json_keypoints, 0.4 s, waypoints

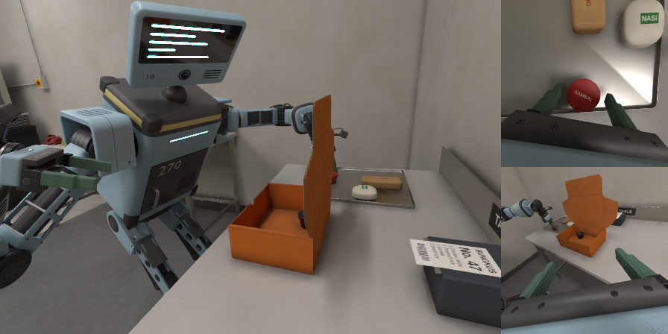R 330 -379 242, 61 72 -34, 77 -63 4, 110. L 546 324 38, 27 -2 -96, -8 -100 0, 78. Base. Camera 828 -599 376, -54 78 -30, 83 55 -8
{"right": {"points": [257.1, -465.8, 282.6, 279.9, -338.3, 239.7, 380.3, -420.7, 245.0]}, "left": {"points": [512.6, 326.6, 153.4, 541.6, 274.9, 38.1, 549.6, 372.7, 38.0]}, "base": [0.0, 0.0, 0.000]}

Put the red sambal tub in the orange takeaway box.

{"right": {"points": [257.0, -465.8, 282.3, 279.7, -338.2, 239.4, 380.2, -420.6, 244.7]}, "left": {"points": [511.8, 326.1, 153.6, 542.8, 288.5, 38.4, 548.3, 358.7, 38.5]}, "base": [-0.1, 0.3, 0.000]}
